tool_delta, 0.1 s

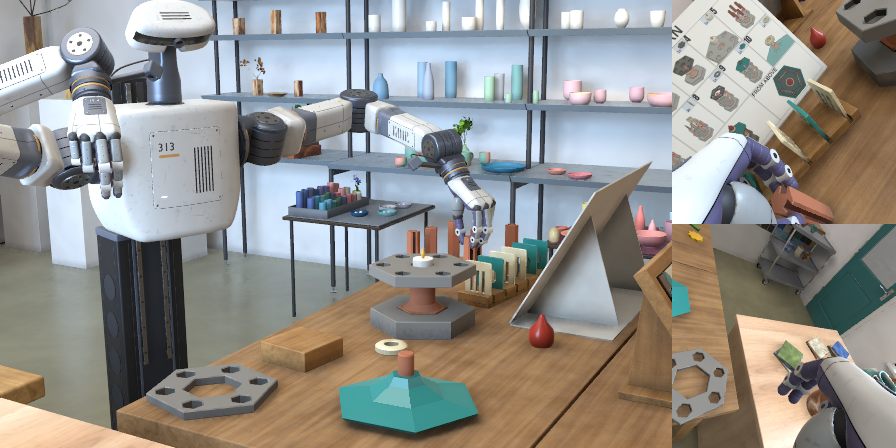R -356 228 1401, 0 100 0, 29 0 -96, 67, tips 15 6 124, 24 88 125, 7 88 126, -10 41 66, -21 39 59. L 284 452 1941, 0 100 0, -62 0 79, 20, tips 15 -28 124, 24 -62 125, 6 -64 126, -10 -40 63, -21 -39 57. Base. Camera 547, 0 21 98, 100 2 0

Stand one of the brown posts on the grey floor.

R500500500500500500501t500500500i500500500m500500500r500500500l500500500 L501499494500500499485t501489497i499505498m499507497r500500498l500500498
